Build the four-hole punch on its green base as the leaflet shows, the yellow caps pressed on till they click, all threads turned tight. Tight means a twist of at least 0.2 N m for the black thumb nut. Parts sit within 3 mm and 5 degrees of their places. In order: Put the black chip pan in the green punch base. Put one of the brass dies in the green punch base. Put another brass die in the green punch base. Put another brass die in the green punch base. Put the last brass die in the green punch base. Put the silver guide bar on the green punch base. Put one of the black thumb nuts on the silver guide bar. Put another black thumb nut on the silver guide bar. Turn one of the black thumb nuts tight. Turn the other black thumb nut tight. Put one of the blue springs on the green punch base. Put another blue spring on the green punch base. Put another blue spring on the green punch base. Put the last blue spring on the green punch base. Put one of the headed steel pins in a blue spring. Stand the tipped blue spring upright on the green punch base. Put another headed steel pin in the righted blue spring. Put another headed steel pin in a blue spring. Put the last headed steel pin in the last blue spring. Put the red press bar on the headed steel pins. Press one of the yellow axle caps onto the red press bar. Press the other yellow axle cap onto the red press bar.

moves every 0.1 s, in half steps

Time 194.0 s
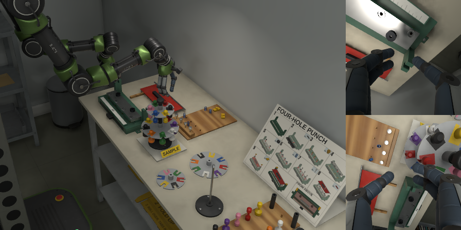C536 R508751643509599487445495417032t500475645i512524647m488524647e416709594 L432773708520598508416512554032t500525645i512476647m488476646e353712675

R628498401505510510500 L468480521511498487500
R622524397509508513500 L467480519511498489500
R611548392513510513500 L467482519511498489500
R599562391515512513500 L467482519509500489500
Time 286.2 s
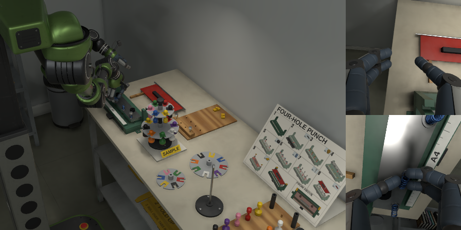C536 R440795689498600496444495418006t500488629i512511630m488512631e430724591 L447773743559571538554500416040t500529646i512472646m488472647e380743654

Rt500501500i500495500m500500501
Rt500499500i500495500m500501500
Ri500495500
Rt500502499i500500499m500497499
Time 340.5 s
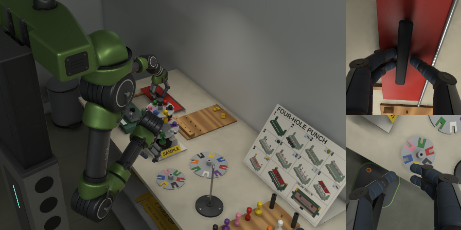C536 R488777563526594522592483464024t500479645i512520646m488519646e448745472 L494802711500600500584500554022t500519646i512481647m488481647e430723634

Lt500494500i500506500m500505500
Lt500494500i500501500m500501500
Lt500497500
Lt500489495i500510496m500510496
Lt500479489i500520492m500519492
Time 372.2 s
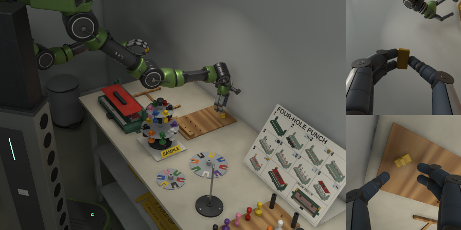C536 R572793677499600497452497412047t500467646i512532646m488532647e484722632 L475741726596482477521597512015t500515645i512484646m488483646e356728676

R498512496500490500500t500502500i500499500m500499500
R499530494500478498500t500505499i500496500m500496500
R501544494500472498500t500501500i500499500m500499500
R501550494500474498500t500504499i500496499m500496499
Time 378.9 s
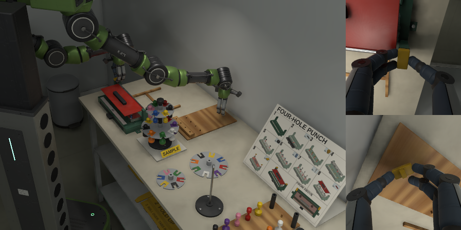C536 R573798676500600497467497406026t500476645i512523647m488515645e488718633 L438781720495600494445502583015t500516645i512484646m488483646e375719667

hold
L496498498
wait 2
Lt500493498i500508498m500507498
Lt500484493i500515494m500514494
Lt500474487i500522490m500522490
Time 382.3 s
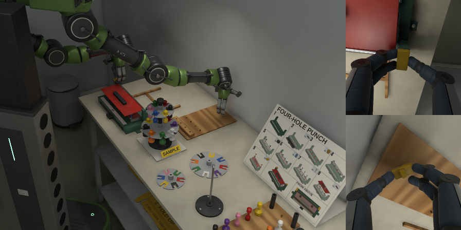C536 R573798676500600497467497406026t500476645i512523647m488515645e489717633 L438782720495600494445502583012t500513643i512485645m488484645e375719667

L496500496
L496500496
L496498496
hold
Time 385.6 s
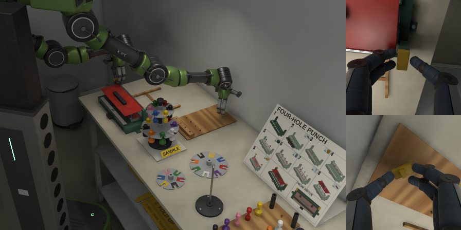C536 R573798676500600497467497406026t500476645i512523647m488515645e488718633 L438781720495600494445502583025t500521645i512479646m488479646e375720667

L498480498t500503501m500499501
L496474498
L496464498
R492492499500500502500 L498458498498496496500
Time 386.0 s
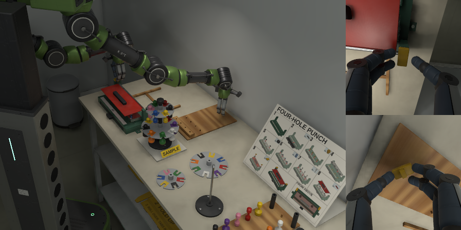C536 R573798676500600497467497406026t500476645i512523647m488515645e488718633 L438778720495600494445502583027t500523645i512479646m488478647e375720666

R472482506495504512500 L502448498484478481500
R447466517492506525500 L506446499469460465500
R419450535491506539500 L508454501456442452500
R398440549492506549500 L510466503449432444500
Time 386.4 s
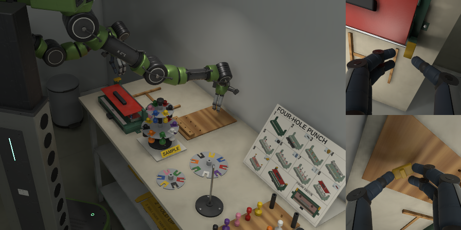C536 R565793679486599493466489407026t500476645i512523647m488515645e487718634 L440770720515597480431525568027t500523645i512479646m488478647e372720670

R385434558496502552500 L512478503443426445500
R379432563501498554500 L512482501439422445500
R377432563507494554500 L512486499436422451500
R377432563511490553500 L510486497432422456500
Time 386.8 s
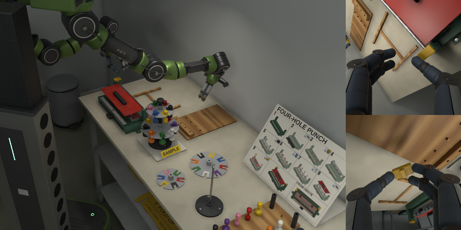C536 R546783689460591493471480406026t500476645i512523647m488515645e486718639 L443768720552578466424561523028t500523645i512479646m488478647e364723676

R375432561516488551500 L508484495426422460500
R373432559520484550500 L506484496423424464500
R370432555524480548500 L503482494417426471500
R370432551528476548500 L499482492414430475500
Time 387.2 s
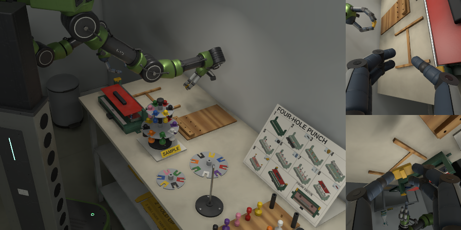C536 R529774697440580497482483403026t500476645i512523647m488515645e483720641 L445765719576555466436572474028t500523645i512479646m488478647e356727679

R368434548534474547500 L497480492408434480500
R365436544538472545500 L493480491404440482500
R363438538542472545500 L491476491400444486500
R360440534546474542500 L489476489399450489500
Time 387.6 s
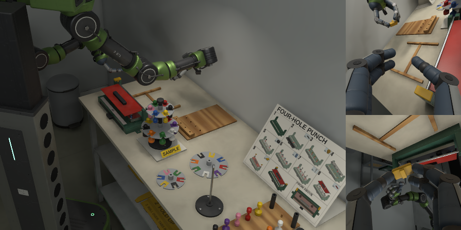C536 R506763706421562501500502400026t500476645i512523647m488515645e477725642 L445761718592529475463546419028t500523645i512479646m488478647e348731678

R358442528548476542500 L487476489395456491500
R358444526548478540500 L485476489393462489500
R356446524548480540500 L485474489391470489500
R356448524546484540500 L487470491391476487500
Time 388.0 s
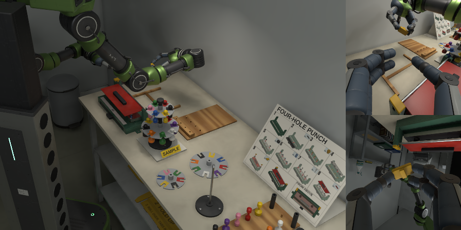C536 R484754710410544504509528404026t500476645i512523647m488515645e467732641 L444757717598513483483494402028t500523645i512479646m488478647e343735675

R354448525542488541500 L490464495390482483500
R358450526536490541500 L492458499394486479500
R375456523527494536500 L498452504408490476500
R401464519521496530500 L503452508426492476500
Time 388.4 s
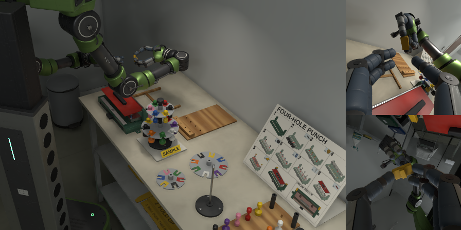C536 R463747715403524505507546412026t500476645i512523647m488515645e455739638 L443751717599495488487444418028t500523645i512479646m488478647e342737671

R437478511 L505462508454496482500
R466488507507500511500
L500490500492498495500
hold
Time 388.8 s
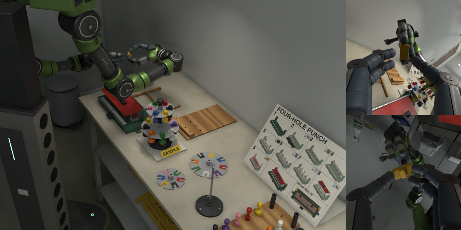C536 R457744716402518506504550414026t500476645i512523647m488515645e451741637 L444747718599487491485433427028t500523645i512479646m488478647e342737671

hold
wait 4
R498500498
hold
hold
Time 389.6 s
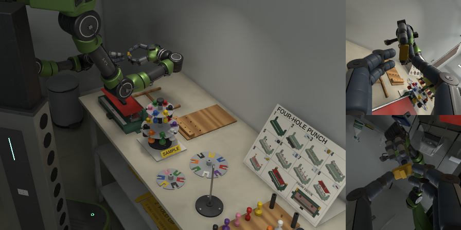C536 R457745716402517506504550414026t500476645i512523647m488515645e451741637 L444747718599487492485433427028t500523645i512479646m488478647e342737670

hold
L510496497t500501500i500498501m500499500
L522494494
L532492493498498498500i500499500
L536492493
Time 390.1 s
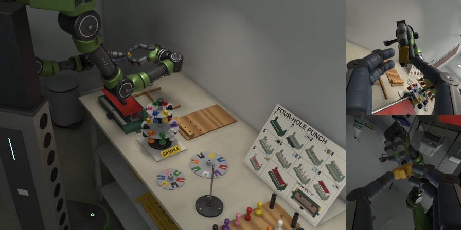C536 R457745716402517506504550414026t500476645i512523647m488515645e451741637 L447747718599487492485433427029t500524645i512477647m488477647e344737671

L534492493
L528494496
L520494496
L512496497
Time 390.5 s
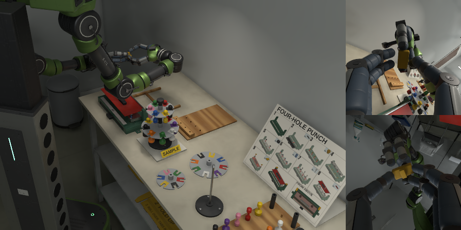C536 R457745716402517506504550414026t500476645i512523647m488515645e451741637 L452746717599486493485433428029t500524645i512478646m488477647e347735672

L506496497
R498498498
hold
hold
Lt500496500i500504500m500505500
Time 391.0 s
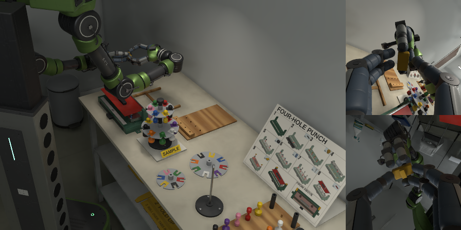C536 R457745716402517506504550414026t500476645i512523647m488515645e451741637 L453746717599486493485433428029t500524645i512478646m488477647e348734673

Lt500490500i500510500m500506500
Lt500495500
Lt500495500i500505500m500506500
Lt500499499i500501499m500501499
Lt500495498i500503498m500503498
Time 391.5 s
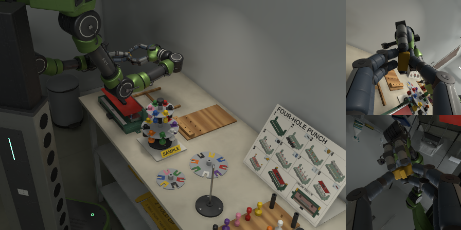C536 R457745716402517506504550414027t500476645i512523647m488516645e451741637 L453746717599486493485433428017t500518646i512484647m488483647e348734673

Lt500492497i500505498m500505498
Lt500491497i500507498m500507498
Lt500495499i500505499m500504499
hold
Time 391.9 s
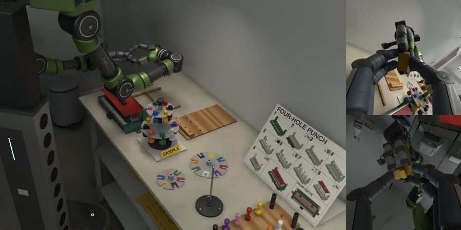C536 R457745716402517506504550414027t500476645i512523647m488516645e451741637 L453746717599486493485433428015t500516645i512484646m488484646e348734673

hold
hold
Rt500503500i500495499
Rt500500499i500499500
Rt500498500i500502500m500502500
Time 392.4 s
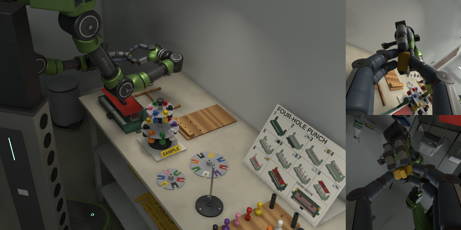C536 R457745716402517506504550414028t500475645i512524647m488516645e451741637 L453746717599486493485433428015t500516645i512484647m488484646e348734673

Rt500497500i500503500m500503500
Rt500496500i500504499m500505500
Rt500493500i500507499m500512500
Rt500495500i500505500m500512501
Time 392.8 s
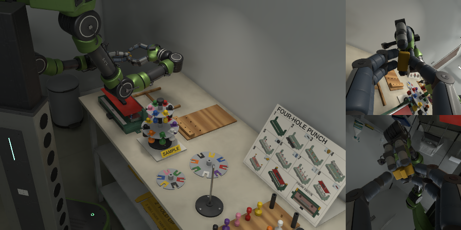C536 R457745716402517506504550414040t500469645i512529646m488524645e451741637 L453746717599486493485433428015t500516645i512484647m488484646e348734672

hold
Rm500505501
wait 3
R500498498
R504496498
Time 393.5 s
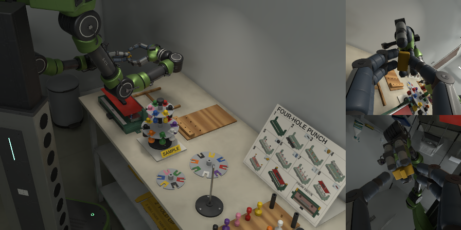C536 R457745716402517506504550414046t500468645i512531647m488531647e451741637 L453746717599486493485433428015t500516645i512484647m488484646e348734673

R512496497
R524494496
R540490497
R554488495
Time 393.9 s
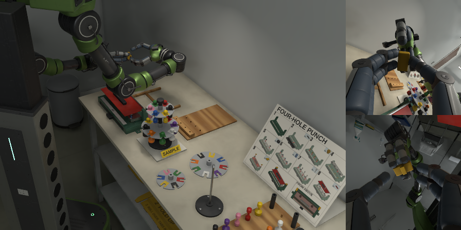C536 R461744716402517506504550414046t500468645i512531647m488531647e453740638 L453746717599486493485433428015t500516645i512484647m488484646e348734673

R571474490502500496500 L501508488501504510500
R587456481505500490500 L510524471503512532500
R608438469505504486500 L522538448505522554500
R623428457503506484500 L536544427508528570500
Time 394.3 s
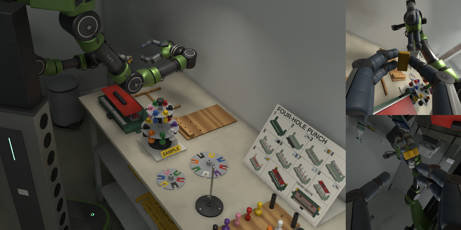C536 R473739714402521507505552415046t500468645i512531647m488531647e461735640 L454749714599498487490432428015t500516645i512484647m488484646e347735671

R634428446497510488500 L549544412511530577500
R641432438493514491500 L556542401513530583500
R643436432491518493500 L559540397513528585500
R640440424490522495500 L561538392515524585500
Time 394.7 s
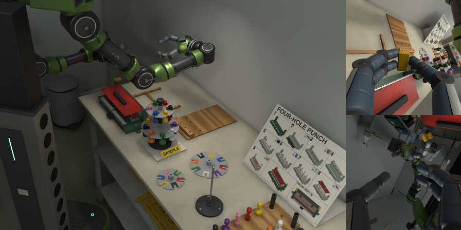C536 R495729705404526513502549413046t500468645i512531647m488531647e474728639 L463757699587540473506435424015t500516645i512484647m488484646e351735668

R637440418492526495500 L559538391517518587500
R633440412494530495500 L557538387519512587500
R630438406497532490500 L552536385522506588500
R626436403503534488500 L548536381525500586500
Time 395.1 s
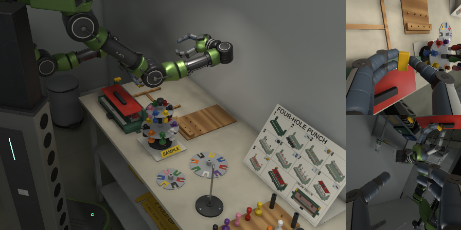C536 R517720693408530526490546412046t500468645i512531647m488531647e486721633 L472765682557577472526451417015t500516645i512484647m488484646e362730665

R624436401509534483500 L544538380529494586500
R622436401516534479500 L538542376533488583500
R613440408520532476500 L530544385534484573500
R598448423522526476500 L522544404533482557500
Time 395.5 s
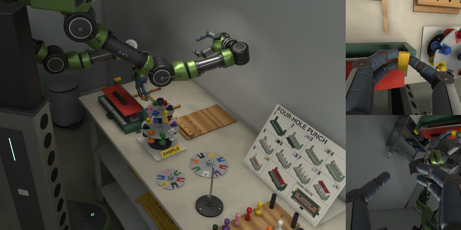C536 R539710677419537546479555419046t500468645i512531647m488531647e495714623 L478773662513599490548485413015t500516645i512484647m488484646e378721656

R572460446518520480500 L512538431528484540500
R539476469
R515488487
hold
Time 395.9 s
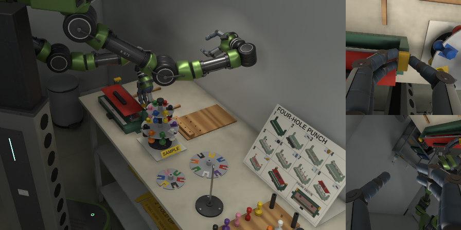C536 R547706672425539554477561424046t500468645i512531647m488531647e499709618 L479777656500600500553500415015t500516645i512484647m488484646e385716650

hold
hold
L498498496
hold
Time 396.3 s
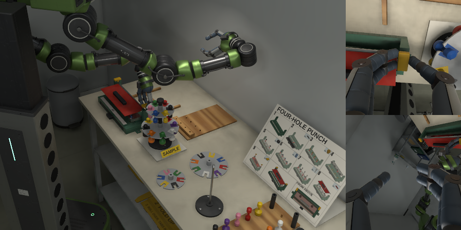C536 R547706672425539554477561424046t500468645i512531647m488531647e499709618 L479777656500600500553500415015t500516645i512484647m488484646e385716650

hold
R496496498
hold
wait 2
L498500498501498494500
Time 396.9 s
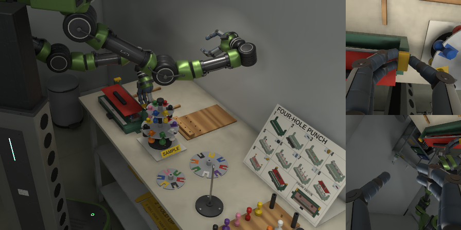C536 R547706672425539554477561424046t500468645i512531647m488531647e499709618 L479777656500600500553500415015t500516645i512484647m488484646e385716650

L498500498503496490500
hold
L496502498
L498504498
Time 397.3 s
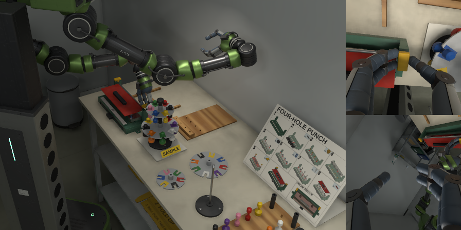C536 R547706672425539554477561424046t500468645i512531647m488531647e499709618 L479778656505600502555499416015t500516645i512484647m488484646e382719649

L498508498
L498508498
L498510498
L496508498
